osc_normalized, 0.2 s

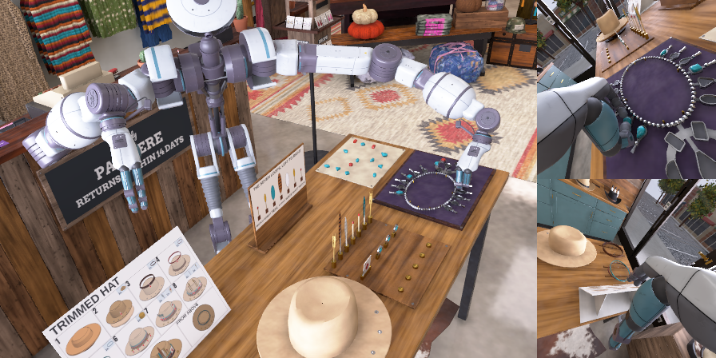R 720 -325 388, 0 0 -100, 100 0 0, 119, tips 21 -14 152, 30 130 154, 6 130 155. L 623 785 17, -1 -1 -100, -64 77 0, 2, tips 24 -42 134, 27 -74 136, 9 -55 84. Base. Camera 1797 -196 1067, -81 17 -56, 27 96 -10

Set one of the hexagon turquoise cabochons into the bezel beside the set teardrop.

[0.000, 0.000, 0.000, 0.000, 0.000, 0.000, -1.00, 0.000, 0.000, 0.000, 0.000, 0.000, 0.000, 0.000, 0.000, 0.000, 0.000, -0.001, 0.007, 0.000, 0.000, 0.000, 0.92, 0.001, 0.007, 0.001, 0.000, -0.007, 0.000, 0.000, 0.000, 0.000, 0.000, 0.000, 0.000]
